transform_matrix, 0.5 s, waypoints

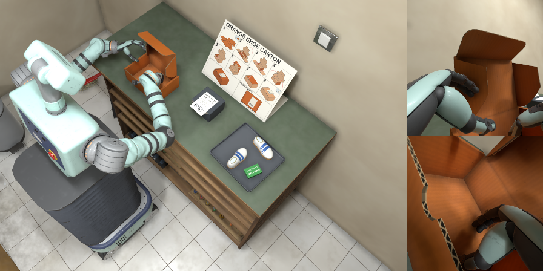R 524 71 14, 1 0 -100, 90 43 1, 54, tips 12 6 104, 18 74 105, 3 72 105. L 536 189 139, 25 -85 -46, -80 8 -59, 51, tips 13 -7 104, 18 -70 105, 4 -72 105. Base. Camera -123 -795 1503, 36 30 -88, 69 -72 4
right matrix: -0.432 0.902 0.008 0.524 0.902 0.432 -0.002 0.071 -0.006 0.006 -1.000 0.014; gripper: 0.054; thumb: 0.012 0.006 0.104; index: 0.018 0.074 0.105; middle: 0.003 0.072 0.105
left matrix: -0.540 -0.803 0.252 0.536 -0.515 0.079 -0.854 0.189 0.666 -0.590 -0.456 0.139; gripper: 0.051; thumb: 0.013 -0.007 0.104; index: 0.018 -0.070 0.105; middle: 0.004 -0.072 0.105
base: 0.000 0.000 0.000

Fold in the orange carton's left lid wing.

right matrix: -0.429 0.903 -0.001 0.523 0.903 0.429 -0.003 0.071 -0.002 -0.002 -1.000 0.002; gripper: 0.051; thumb: 0.017 0.009 0.105; index: 0.018 0.071 0.106; middle: 0.003 0.073 0.107
left matrix: -0.591 -0.755 0.284 0.575 -0.509 0.076 -0.858 0.160 0.626 -0.651 -0.429 0.124; gripper: 0.053; index: 0.018 -0.072 0.105; middle: 0.003 -0.073 0.105
